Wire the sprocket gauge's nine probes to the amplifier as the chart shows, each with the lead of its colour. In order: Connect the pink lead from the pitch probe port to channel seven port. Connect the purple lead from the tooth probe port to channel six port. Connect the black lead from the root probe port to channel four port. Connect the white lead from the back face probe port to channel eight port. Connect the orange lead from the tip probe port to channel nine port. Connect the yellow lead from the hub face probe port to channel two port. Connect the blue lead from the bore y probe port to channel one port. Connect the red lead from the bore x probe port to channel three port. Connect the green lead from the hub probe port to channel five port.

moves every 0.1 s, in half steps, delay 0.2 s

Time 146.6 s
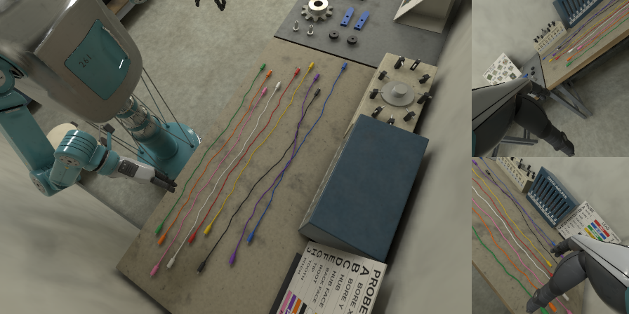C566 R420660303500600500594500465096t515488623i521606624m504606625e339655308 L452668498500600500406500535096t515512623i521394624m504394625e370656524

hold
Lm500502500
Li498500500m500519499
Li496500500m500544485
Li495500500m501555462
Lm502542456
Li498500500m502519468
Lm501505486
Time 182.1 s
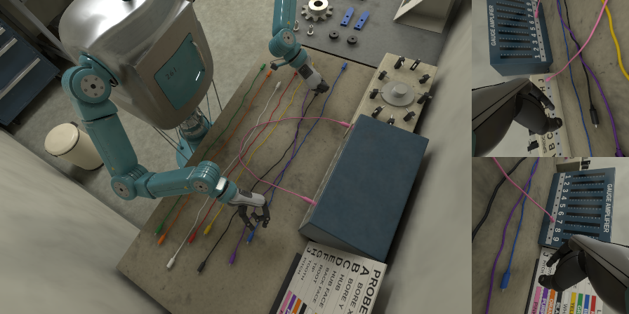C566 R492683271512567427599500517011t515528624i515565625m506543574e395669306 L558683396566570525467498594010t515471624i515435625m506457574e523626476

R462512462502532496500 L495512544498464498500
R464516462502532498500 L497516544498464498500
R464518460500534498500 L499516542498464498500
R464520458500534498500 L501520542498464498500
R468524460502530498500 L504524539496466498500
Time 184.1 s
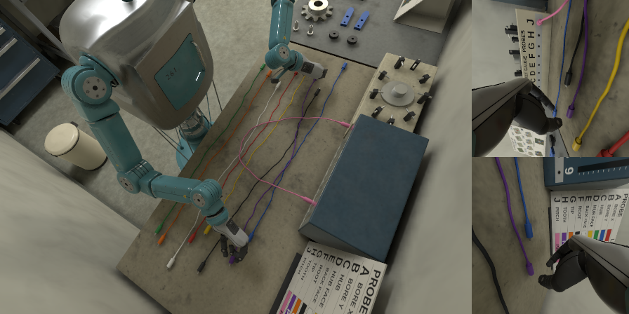C566 R471693251474571434591496459011t515528624i515565625m506543574e395675313 L557694419542571557417504555010t515471624i515435625m506457574e521636473

R502516500 L500518500e500500496
R504532502500498500500 L500532500500502500500
R502540502 L502538500
R500540500500498500500 L500540502
R500530500 L500528500
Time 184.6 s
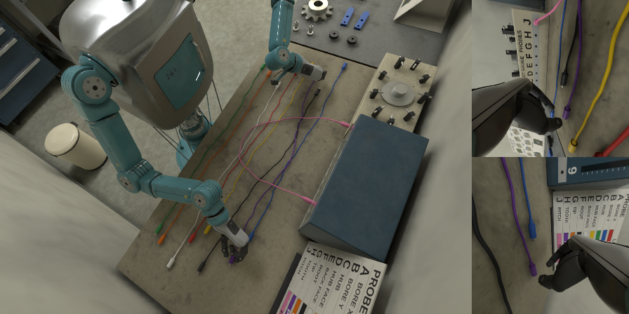C566 R472697251474571434591496460011t515528624i515565625m506543574e395675313 L557697418542571557417504556010t515471624i515435625m506457574e521636473

R500518500 L500516500
L500508500
hold
hold
Rt502502500i500498500 Lt503497500i500503500
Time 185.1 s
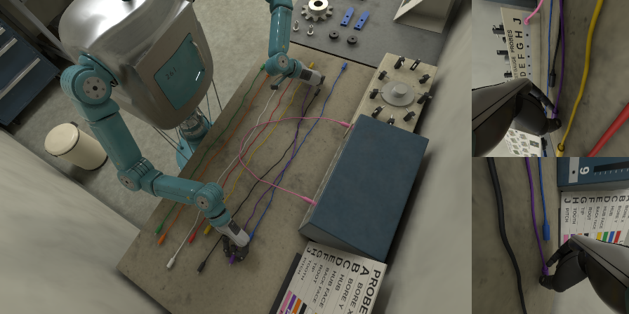C566 R472703251475571434592495460010t513529624i515565625m506543574e394676315 L557703418542570557417504556010t513471624i515435625m506457574e520639471

Rt502504500i501496500 Lt503495500i501505500
Li501506500
Rt502504500i501496500 Lt503495500i501507500
Rt502504500i500496500 Lt502495500i501507499
Rt502504500i500496500 Lt502495500i501508499
Rt501505500i500495500 Lt502495500i501509499
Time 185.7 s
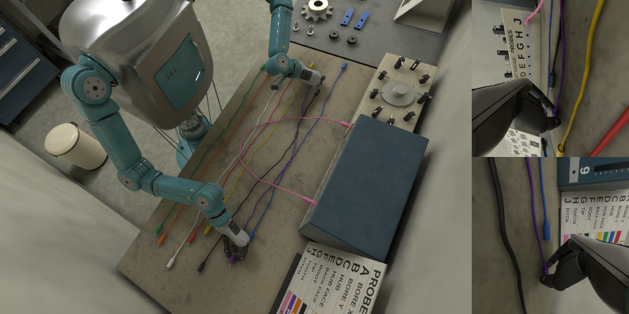C566 R472703251475570434592495460006t513531624i516562625m506543574e394676315 L557703418542570557417505556005t513468624i515439626m506457574e520639471

Rt502505500i501495500 Lt502497499i501506498
Rt502503499i501496499 Lt502491497i502511496m500500498
Rt503509497i502491497m500500497 Lt503485495i503516493m500500497
Rt503515495i502486494 Lt503484494i503518493m500500497
Ri502485494m500500497 Li503518493m500500497
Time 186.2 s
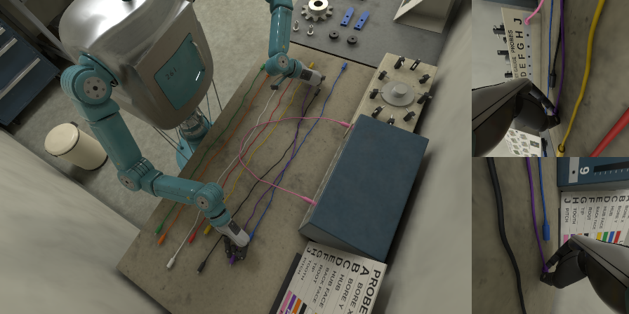C566 R472703251475570434592495461003t514533625i516559626m506543574e394677315 L558703418543570557417505556002t514465624i516441626m506457573e520639471

R500502500t503516495i503484494m500500497 L498504502t503485495m500500497
R500492500t503516495m500500497 L498494502m500500497
R498478500m500500497 L498480502m500500497
R498464500t502513496i501487495m500500497 L500466502t502487496i503515495m500500497
R500462500t502508497i500492497m500500497 L500464500t502492498i502510497m500500497
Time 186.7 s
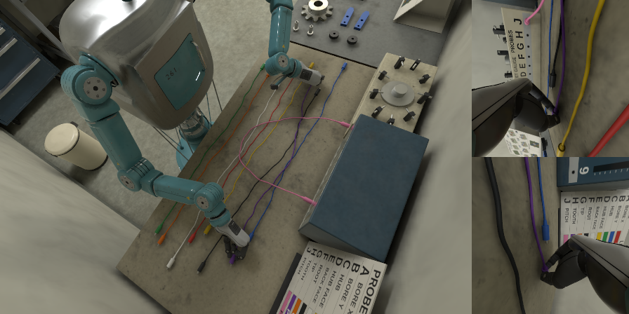C566 R472702251475571434592496460001t514535624i517558625m506543569e394676315 L557702418542571557417504556001t514465624i516442626m507456569e520639472

R500476500t502507498i500493498m500500497 L500476500t501493498i501509497m500500497
Rm500500497 Lm500500497
Lm500499498
Rm500501498 Li501508498
R502498500 L500498500500502500500
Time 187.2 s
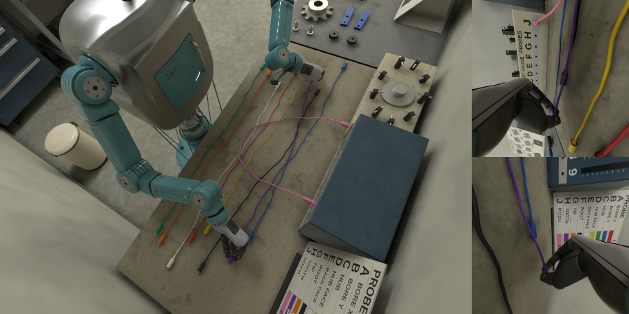C566 R472696251475571434592496460002t514534624i516558626m506544565e394675313 L557696419542571557417504556002t514466624i516442626m507456564e521636473

R504486502500494502500 L500490498502508500500
R505470509499484506500 L500480496504516500500
R514458522497476508500 L499468490508524503500
R524452533497470510500 L500462482512532503500e506466515
R536458542497468512500 L501464472512536503500e507466509
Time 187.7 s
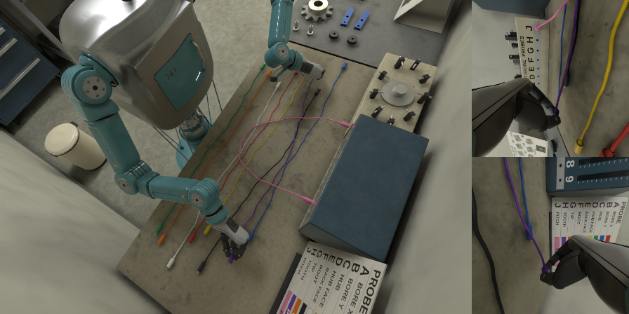C566 R474690253479569431595498470002t514534624i516558626m506545564e393674311 L557692417548569554424502565002t514466624i516442626m507455564e521634476

R541466549497466512500 L504470466512536503500
R544474553497466512500 L504474462512534503500
R544478553497468512500 L505478458510534503500
R546484553497468512500 L505484454510536503500
R546488553499466512500 L505488454512536503500
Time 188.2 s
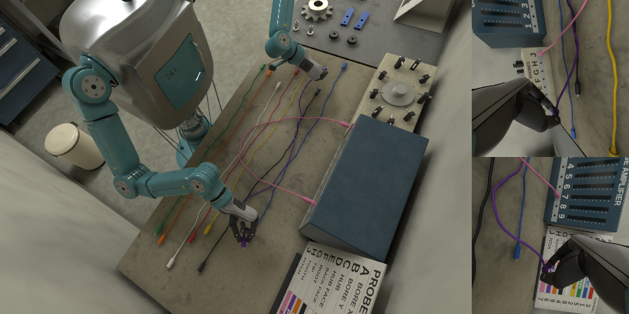C566 R485681266495565424600509500002t514534624i516558626m506545564e397670307 L559684408562565543449492586002t514466624i516442626m507455564e523627477

R546492553499466512500 L507490455512536503500
R548494554497466510500 L507492455510534503500
R548496554497466510500 L507496455510536503500t501491498i502509497e506480483
R549498552497468512500 L509498455512536503500t501492498
R549500552497468512500t500508498 L509500455512534503500
